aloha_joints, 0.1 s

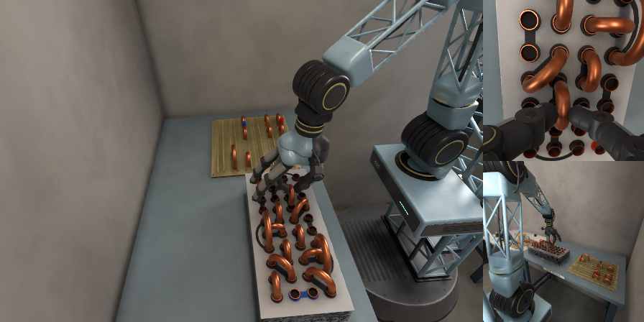R joints -12 3 11 116 -4 54 23, 549 187 155, 13 0 -99, 99 2 13, 9, tips 0 -18 175, 30 95 177, 0 15 177, -30 94 176. Torso joints 287. Base. Camera 684 685 694, -1 -75 -66, -100 6 -5
[-0.203, 0.047, 0.192, 2.033, -0.066, 0.942, 0.408, 0.06, 0.000, -0.018, 0.175, 0.030, 0.095, 0.177, 0.000, 0.015, 0.177, -0.030, 0.094, 0.176, 0.287, 0.000, 0.000, 0.000]

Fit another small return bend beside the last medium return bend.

[-0.200, 0.049, 0.190, 2.043, -0.059, 0.926, 0.400, 0.00, 0.000, -0.006, 0.171, 0.030, 0.095, 0.177, 0.000, -0.004, 0.169, -0.030, 0.095, 0.176, 0.288, 0.000, 0.000, 0.000]
